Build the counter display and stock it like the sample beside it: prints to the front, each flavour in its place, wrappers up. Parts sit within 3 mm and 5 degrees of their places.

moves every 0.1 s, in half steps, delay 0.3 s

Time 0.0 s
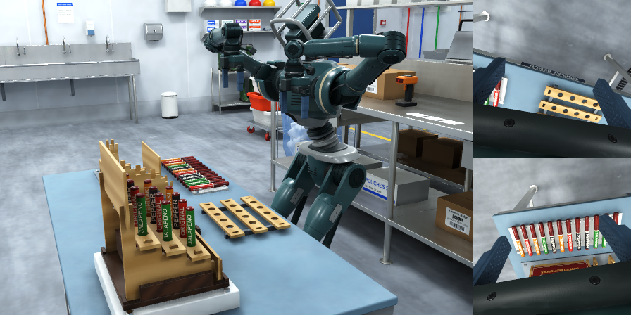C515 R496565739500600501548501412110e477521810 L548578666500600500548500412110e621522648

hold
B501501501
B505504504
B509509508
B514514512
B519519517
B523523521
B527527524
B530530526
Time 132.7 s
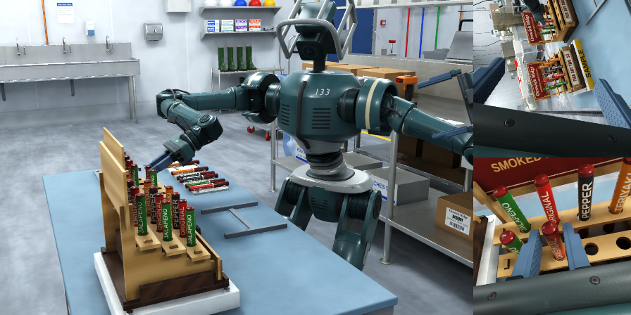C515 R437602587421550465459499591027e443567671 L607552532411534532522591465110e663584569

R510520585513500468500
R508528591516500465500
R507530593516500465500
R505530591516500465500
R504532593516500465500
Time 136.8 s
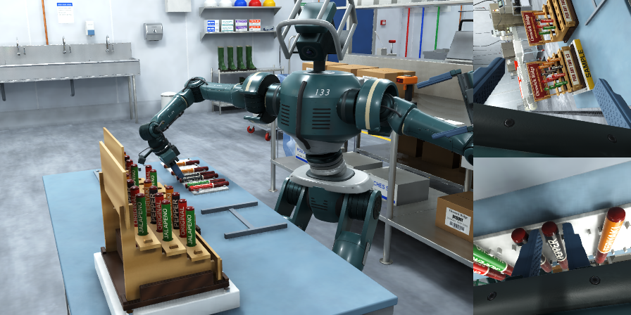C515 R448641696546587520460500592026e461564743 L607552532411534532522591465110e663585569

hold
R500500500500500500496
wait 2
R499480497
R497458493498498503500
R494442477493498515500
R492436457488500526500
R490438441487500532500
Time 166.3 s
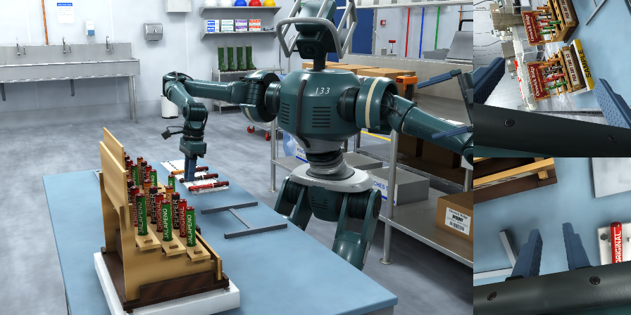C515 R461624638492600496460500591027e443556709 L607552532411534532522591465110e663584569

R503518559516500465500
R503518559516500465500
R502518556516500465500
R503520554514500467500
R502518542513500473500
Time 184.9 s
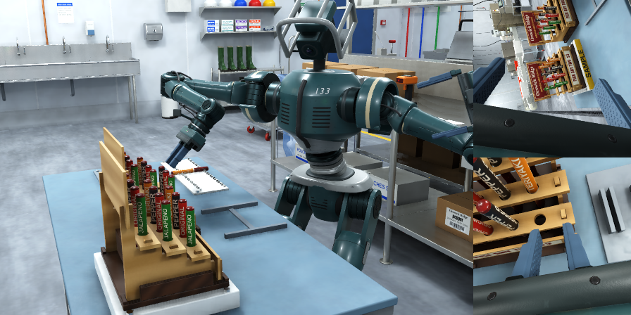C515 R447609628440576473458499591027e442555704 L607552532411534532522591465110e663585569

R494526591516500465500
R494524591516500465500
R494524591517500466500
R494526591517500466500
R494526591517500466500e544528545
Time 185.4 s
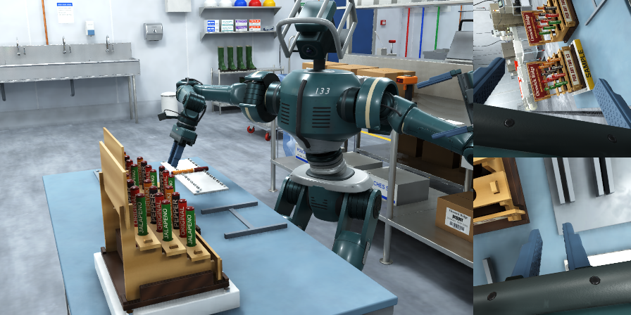C515 R446616652468593485459500591027e453564732 L607552532411534532522591465110e663585569

R494526591517500466500e540526538
R494524591516500465500e537524531
R494524591516500465500
R492522590517500466500
R492524590517500466500
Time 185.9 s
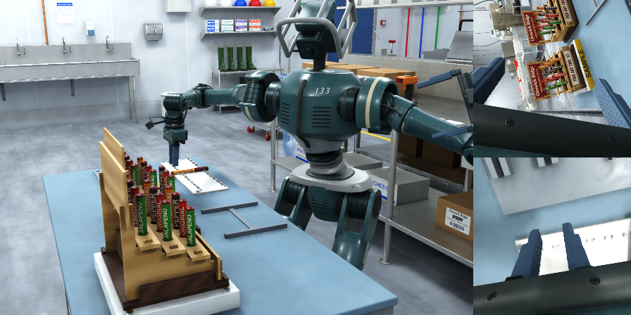C515 R444622675498600499459500591027e465572747 L607552532411534532522591465110e663584569

R492524590517500466500e510484511
R493526588516500468500e503470507
R492526586516500468500e492466497
R493524567513500473500e487472491
R494520546510500480500e488482492
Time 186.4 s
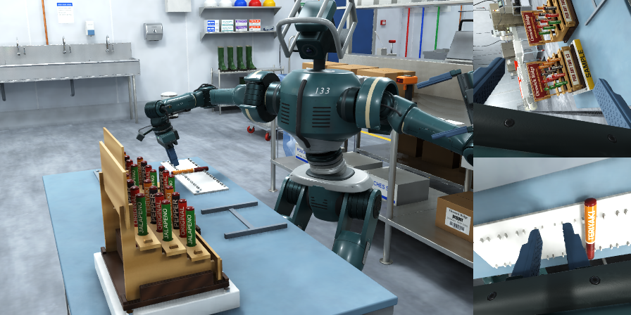C515 R442628699530595513459500591027e471573752 L607552532411534532522591465110e663585569

R499512523e493490496
R499504509502500497500e498496499
Re498500499
hold
R501502498
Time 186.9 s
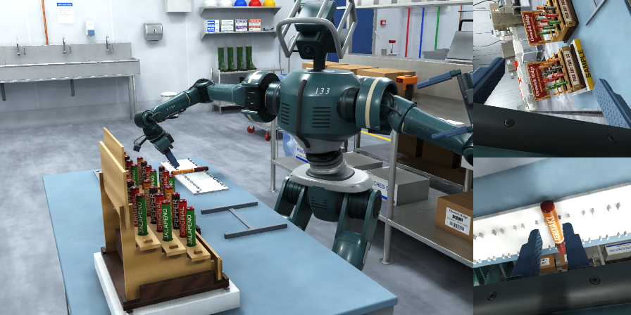C515 R441633712546586520459500591027e469567751 L607552532411534532522591465110e663585569

R500512500
R498522499502500501500
R497528501
R500526500
R500524500
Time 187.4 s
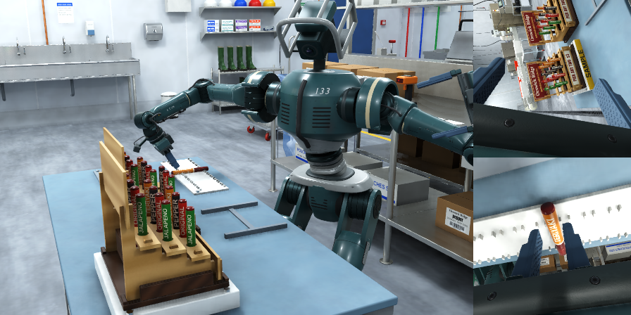C515 R441635712546586520459500591027e469567750 L607552532411534532522591465110e663584569

R498520499
R500512500
hold
R500500500
hold
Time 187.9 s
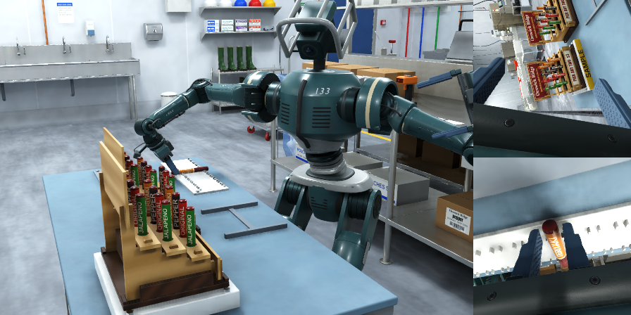C515 R441641712546586521459499591027e467566749 L607552532411534532522591465110e663584569

R500500500499500502487
hold
hold
hold
hold
R500500500501500498496
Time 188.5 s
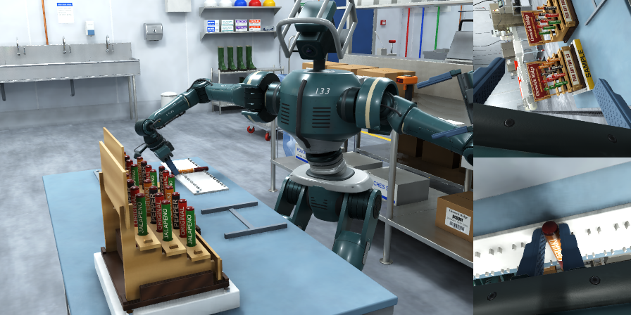C515 R441641712546587521459500591018e467566749 L607552532411534532522591465110e663584569

hold
hold
R499480497499500502500
R499458490496502507500
R497444467491502518500
R496442443489500528500e521510516
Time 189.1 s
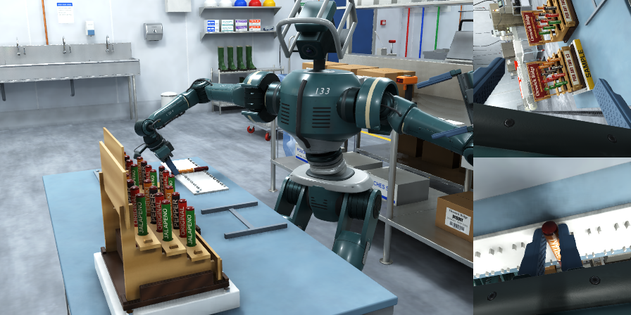C515 R441641712546586521459499591017e467566749 L607552532411534532522591465110e663584569

R497444424484498535500e516512513
R498446418483500537500e507510504
R499450413483500537500e497504498
R497450412483500537500e488504490
R497452412483500534500e481500485
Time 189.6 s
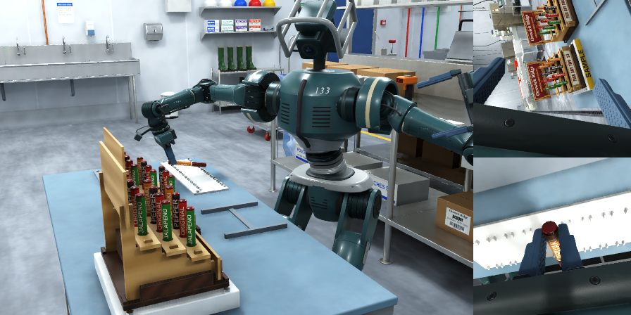C515 R440627699525596512459500591017e471568752 L607552532411534532522591465110e663584569

R498450411483498534500e476500482
R498452411483498537500e467498469
R498452411483500537500
R498454411483500537500
R498452411483500537500
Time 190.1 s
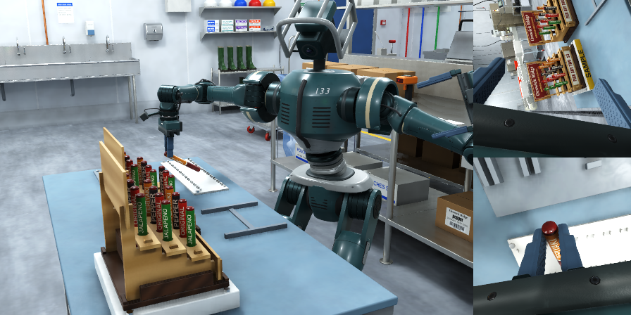C515 R440614676493600497459500591017e468568750 L607551532411534532522591465110e663584569

R498452408483500537500
R498452408482500536500
R498454408483498537500
R498454408483498537500
R499456406483500537500
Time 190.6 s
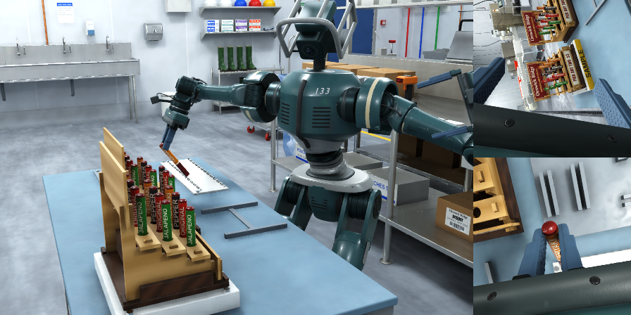C515 R439601653460590483460499591017e456565738 L607552532411534532522591465110e663584569

R500458407483500537500e463474407
R501464406482500539500e470472399
R500470407483500537500e476480401 L500500500
R501490425486500529500
R501508451489498521500
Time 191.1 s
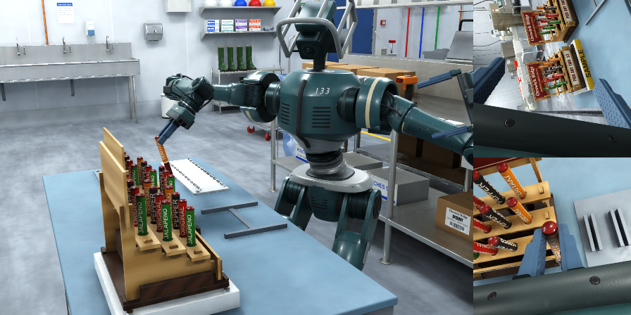C515 R439590628433569471459499591017e445559715 L607551532411534532522591465110e663584569

R500512478494498513500
hold
R500500500
hold
R500502500
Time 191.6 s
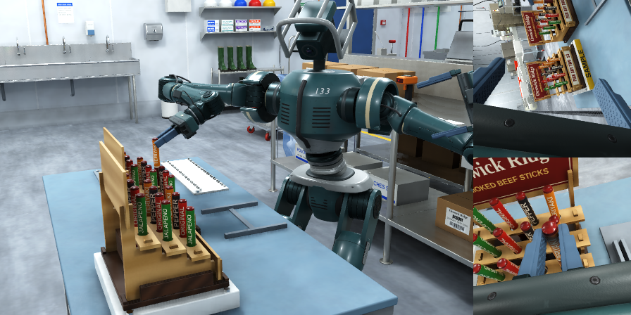C515 R439589614421550464459499591017e441558697 L607551532411534532522591465110e663584569

R500514500500502500500
R500528500
R500546500
R502558501
R501562503
R500556500
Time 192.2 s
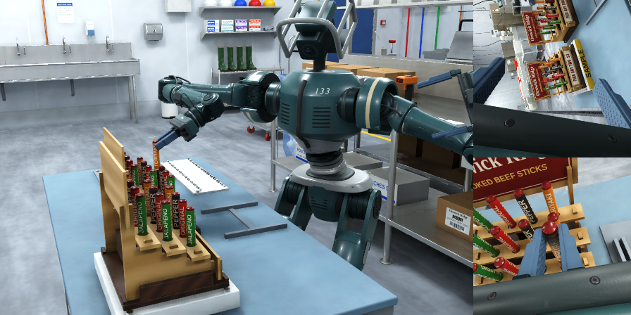C515 R439592614421551465459499591017e441559697 L607552532411534532522591465110e663584569

R500544500
R500530500
R500514500
R500504500
hold
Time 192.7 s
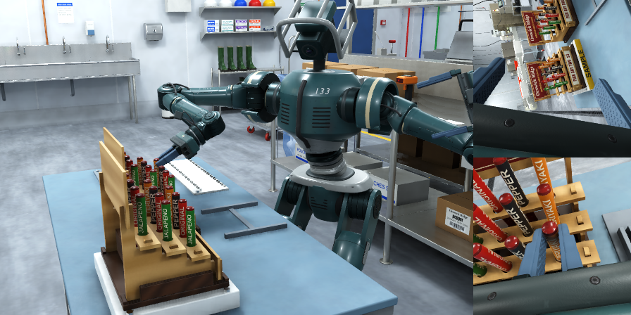C515 R439606615421551465459500591017e441565695 L607552532411534532522591465110e663584569

hold
R500502500500500500510
hold
R500500500
hold
hold
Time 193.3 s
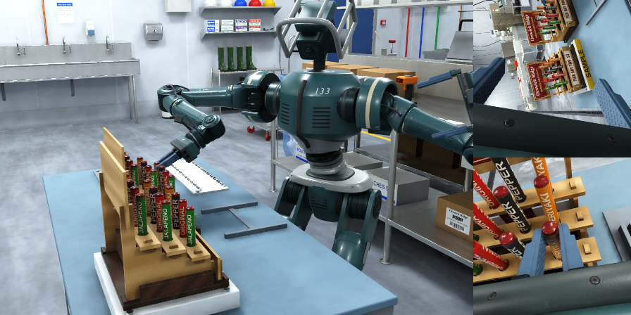C515 R439608615421551465459500591023e441566695 L607552532411534532522591465110e663584569

hold
R509490504
R518480509
R523474512e499486497
R520476510e501486498
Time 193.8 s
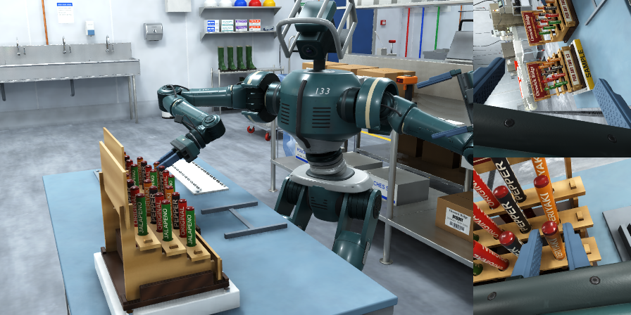C515 R439608615421551465459499591027e441566695 L607552532411534532522591465110e663584569

R511486505e500488496
R503496502e499498502
hold
hold
R503478507500500500540
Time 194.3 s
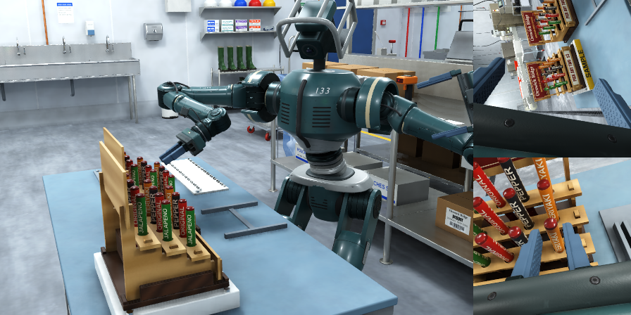C515 R443603617421551465459499591027e441563695 L607552532411534532522591465110e663585569

R507452514500500500540
R506424523500500500540
R503406528500500500540
R499396528500500500540e508460536
R496398528500500500540e511462531
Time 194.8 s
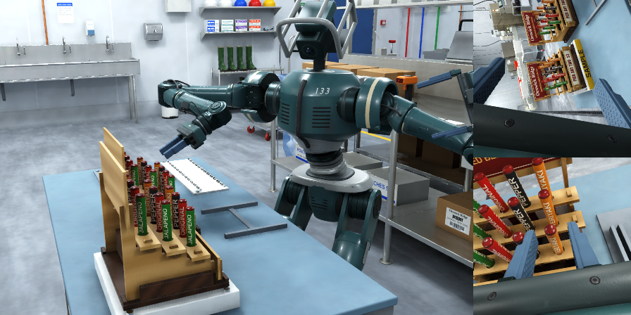C515 R444596619421551465459500591043e441562696 L607551532411534532522591465110e663584569

R496416524500500500540e510470525
R496438517500500500536
R497466508
hold
hold
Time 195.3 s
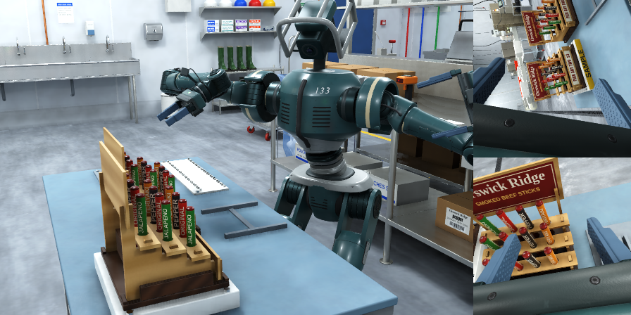C515 R444572626421551465459500591088e443553705 L607552532411534532522591465110e663584569

hold
hold
hold
hold
hold
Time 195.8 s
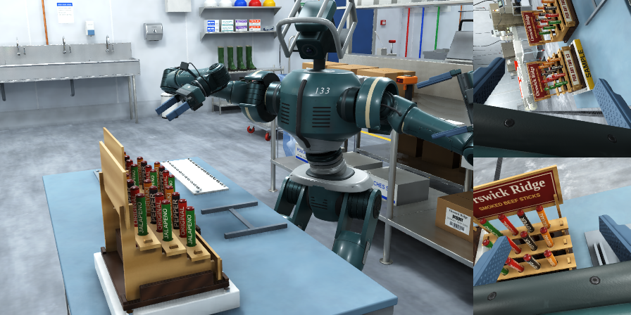C515 R443569626421551465459499591110e443552706 L607552532411534532522591465110e663584569

hold
hold
hold
hold
hold
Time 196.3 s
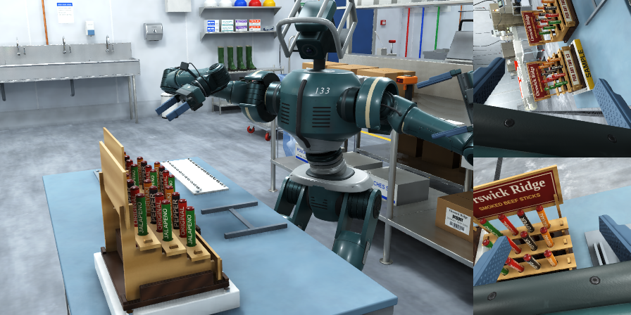C515 R443569626421551465459500591110e443552706 L607551532411534532522591465110e663584569

done
